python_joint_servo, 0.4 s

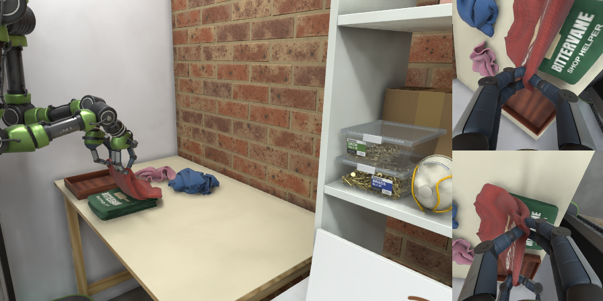R joints -14 -20 121 11 -63 163, 388 -124 173, 0 0 -100, -87 -50 0, 0, tips 0 -13 144, 12 3 146, -12 2 146. L joints -38 -12 116 17 -105 67, 356 22 173, 42 9 -90, -80 -43 -42, 1, tips 0 10 144, 12 -10 146, -12 -7 146. Torso joints 789. Base. Camera 179 -1372 587, 44 86 -27, 89 -46 0
right.servo_j([-0.250, -0.341, 2.114, 0.190, -1.099, 2.845])
right.gripper.move(0.000)
right.move_thumb(0.000, -0.013, 0.144)
right.move_index(0.012, 0.003, 0.146)
right.move_middle(-0.012, 0.002, 0.146)
left.servo_j([-0.672, -0.203, 2.024, 0.294, -1.827, 1.177])
left.gripper.move(0.001)
left.move_thumb(0.000, 0.010, 0.144)
left.move_index(0.012, -0.010, 0.146)
left.move_middle(-0.012, -0.007, 0.146)
torso.move(0.789)
base.move(0.000, 0.000, 0.000)

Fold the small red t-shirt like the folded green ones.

right.servo_j([-0.256, -0.437, 2.105, 0.196, -0.995, 2.831])
right.move_thumb(0.000, 0.016, 0.127)
right.move_index(0.012, -0.021, 0.132)
right.move_middle(-0.012, -0.022, 0.131)
left.servo_j([-0.707, -0.234, 1.980, 0.360, -1.789, 1.217])
left.gripper.move(0.000)
left.move_thumb(0.000, -0.020, 0.126)
left.move_index(0.012, 0.013, 0.134)
left.move_middle(-0.012, 0.016, 0.133)
